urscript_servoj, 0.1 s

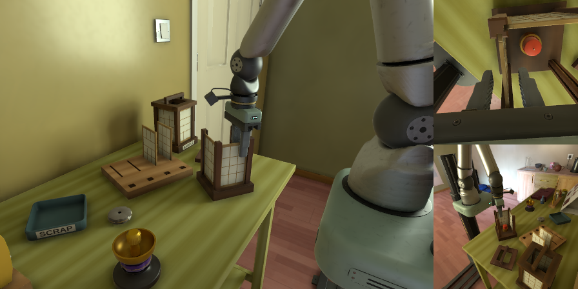R joints -19 15 -24 135 12 31 -68, 385 -16 138, 0 0 -100, 81 -59 0, 32. Torso joints 524. Base. Camera 122 605 442, 43 -81 -40, -87 -49 4
servoj([-0.3347, 0.2695, -0.4159, 2.3631, 0.2114, 0.5391, -1.1881])
rq_move(181)
set_torso([0.524])
set_base([0.000, 0.000, 0.0000])

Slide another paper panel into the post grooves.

servoj([-0.3399, 0.2584, -0.4209, 2.3616, 0.2018, 0.5503, -1.1795])
